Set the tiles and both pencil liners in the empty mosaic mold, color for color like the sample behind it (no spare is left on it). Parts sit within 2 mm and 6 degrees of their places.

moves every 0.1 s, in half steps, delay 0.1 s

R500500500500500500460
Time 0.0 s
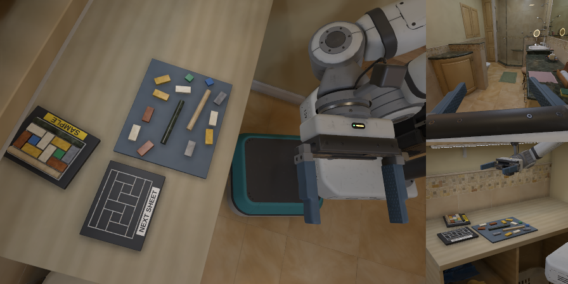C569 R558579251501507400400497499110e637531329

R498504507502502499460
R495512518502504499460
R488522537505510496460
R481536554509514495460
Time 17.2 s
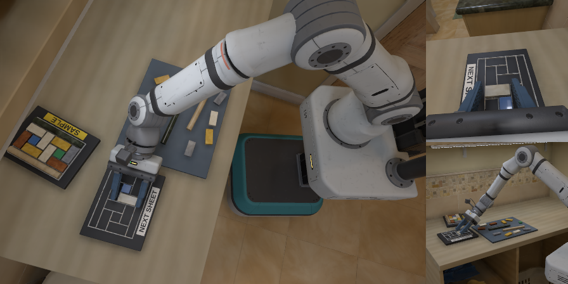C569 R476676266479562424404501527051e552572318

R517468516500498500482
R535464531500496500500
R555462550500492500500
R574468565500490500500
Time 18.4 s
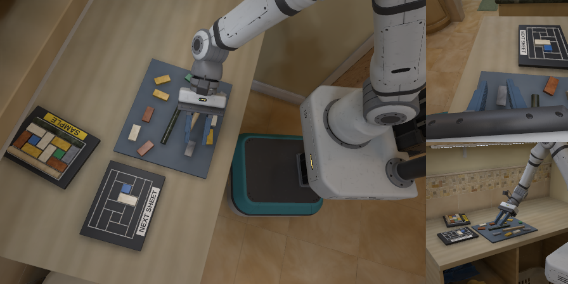C569 R518666305494562422400500508033e572552339

R546530542502492499500
R526530524
R512522511
hold
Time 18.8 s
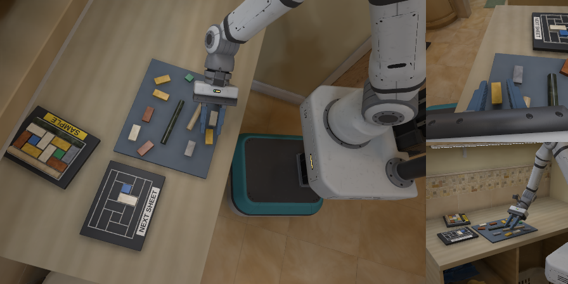C569 R526672312497563422400500504033e572553345

hold
R500500500
hold
R501504498
R502512491
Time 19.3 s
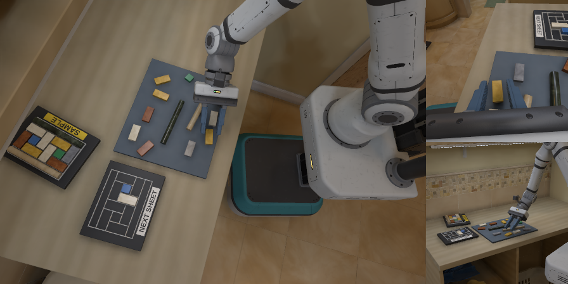C569 R527673313497563422400500503033e572554346

R502518491
R500522494
R499522498
R500516500
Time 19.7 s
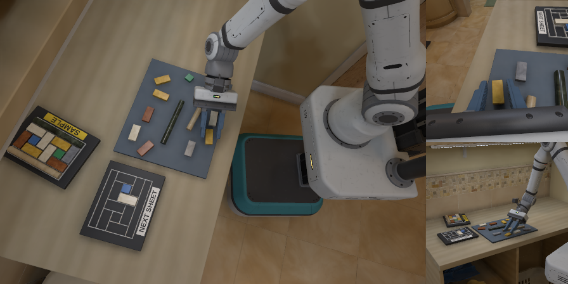C569 R527677311497563422400500503033e569556345

R500510500
hold
hold
R500498500500500500484
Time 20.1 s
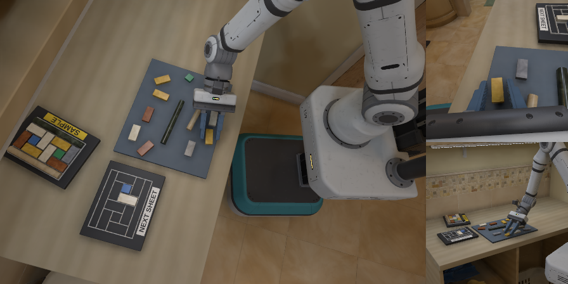C569 R527679311497563422400500503033e567558346

hold
hold
hold
hold
hold
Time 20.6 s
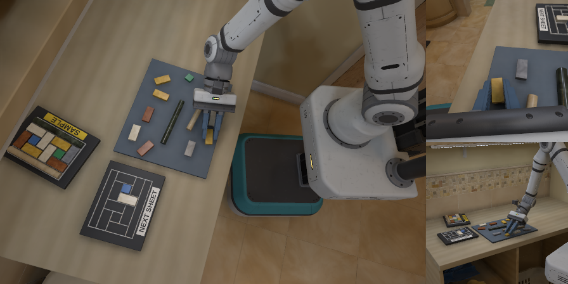C569 R527679311497563422400500503020e567557346

R500498500500500500496
R499488498
R496476495
R484460482500502500500
R469450467500504500500
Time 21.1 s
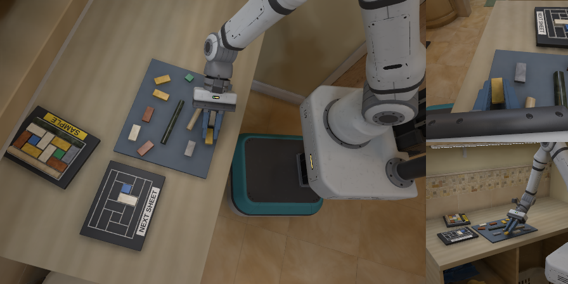C569 R526675310497563422400500504020e569556345

R450452446500506500500
R435456430500508500500
R428466421500510500500
R426476420500512500500
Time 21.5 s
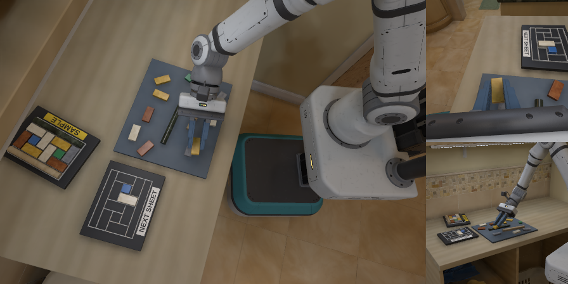C569 R514665297494563423400501508020e572552337

R423486419498512501500
R421492417498510501500
R421500417500510500500
R423506417501512502500
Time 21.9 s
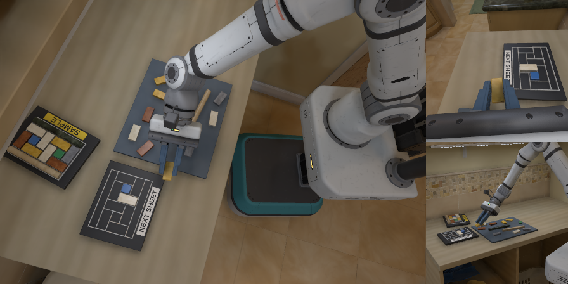C569 R498662279488563423401501516020e568555327

R423514419499512502500
R426524422498512501500
R437534436500510500500
R452538452500508500500
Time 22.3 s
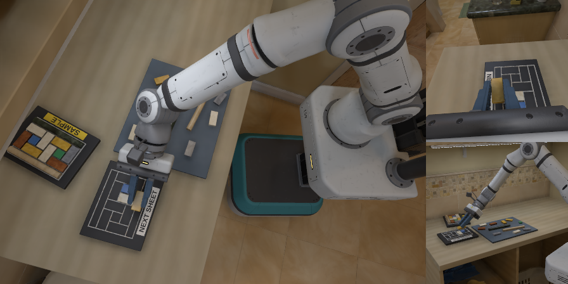C569 R482666262482563424403501524020e560563318

R471534473
R486528489
R497516497
hold
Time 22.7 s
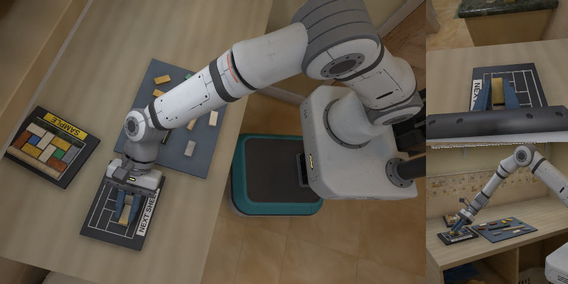C569 R476673257480563425403501526020e554571313

hold
R501500502
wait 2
R500508500
R499518498501500502500
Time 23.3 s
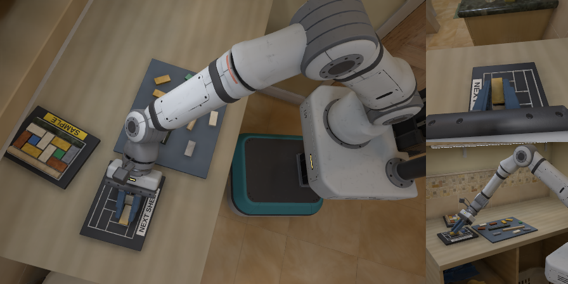C569 R476673257480563425404501526020e554571313

R499518498
R500512500
R501508502502502499500
R500506500
